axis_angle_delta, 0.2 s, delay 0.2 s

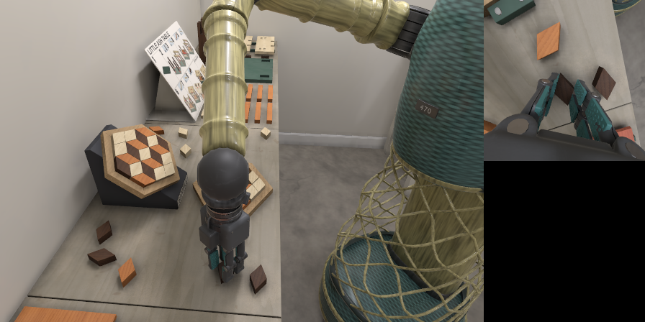R 761 79 30, 0 0 -100, -36 93 0, 31. Base. Camera 900 472 584, -33 -74 -58, -92 40 0

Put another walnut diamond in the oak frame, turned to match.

position: -1.2 -2.0 4.1; rotation: 0.00 0.00 1.00 7.9; gripper: 2.1
base: 0.0 0.0 0.0
